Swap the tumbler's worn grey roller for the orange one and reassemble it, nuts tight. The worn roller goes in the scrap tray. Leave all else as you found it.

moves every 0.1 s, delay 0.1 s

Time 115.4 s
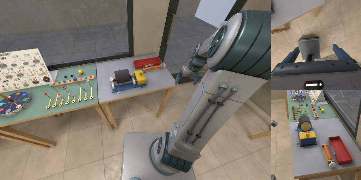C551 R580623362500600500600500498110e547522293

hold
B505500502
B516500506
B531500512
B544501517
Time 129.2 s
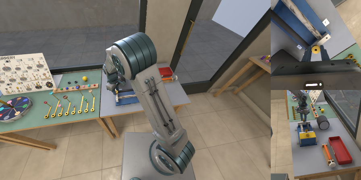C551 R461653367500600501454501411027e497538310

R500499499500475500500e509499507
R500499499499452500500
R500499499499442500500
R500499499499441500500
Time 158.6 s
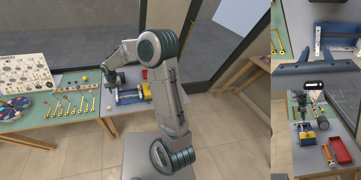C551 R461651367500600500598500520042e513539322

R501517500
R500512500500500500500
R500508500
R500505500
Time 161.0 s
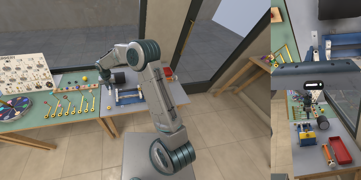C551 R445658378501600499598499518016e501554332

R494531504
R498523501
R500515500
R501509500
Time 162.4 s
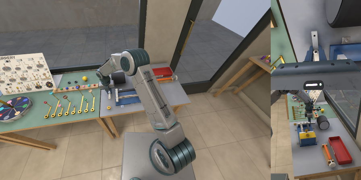C551 R443672380500600500598500518021e498561336

hold
hold
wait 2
R500497500
R500493499
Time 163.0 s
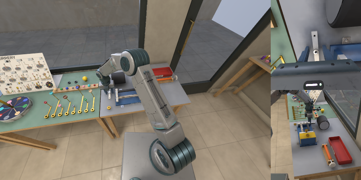C551 R443672380500600500598500518043e498561336

R501487499
R501480500500502500500
R502469500500512500500
R505461500500524500500
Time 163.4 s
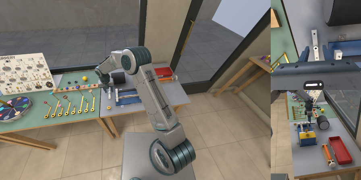C551 R443663379500600500599500510043e499555332

R513457499500536500500
R521458498500544500500
R531463497500547500500
R538470497500547500500
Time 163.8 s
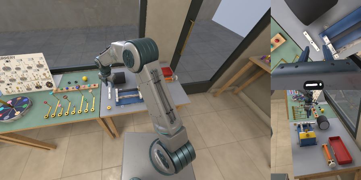C551 R452645379500600500587500451043e504543322

R543479497500547500500
R547487497500547500500
R549494496499547499500
R549498496499547499500
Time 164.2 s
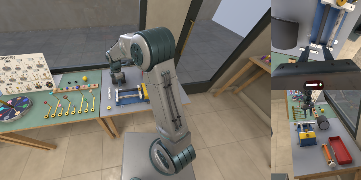C551 R472639377500600500533500406043e511534313

R548503496500547500500
R549507496500547500500
R548511496500547499500
R546514497500546499500e509497499
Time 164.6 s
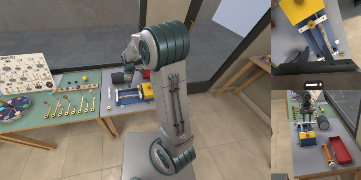C551 R493642376500600500463500407043e515530309

R538517497500539499500
R530519498500530500500
R516517498500517500500
R506513499
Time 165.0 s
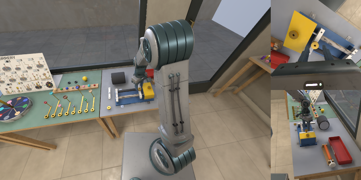C551 R506649375500600500425500433043e517531311

R500509500
R499507500
R500504500
hold
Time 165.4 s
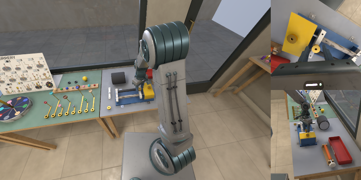C551 R506653375500600500425500433043e516532313

hold
hold
R500500500500500500460
R500500500500500500460
R500500500500500500473
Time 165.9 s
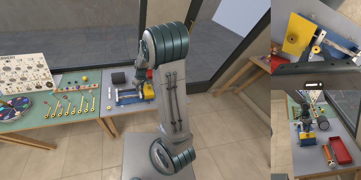C551 R506653375500600500425500433027e516532313

hold
R500500500500487500500
R500500500500463500500
R500500500500446500500
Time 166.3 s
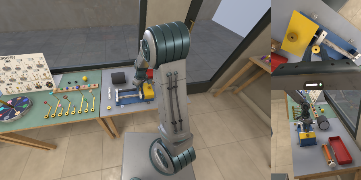C551 R506653375500600500445500417027e518532313

R500500500500441500500
R500500500500441500500
R500500500500441500500
R500500500500441501500
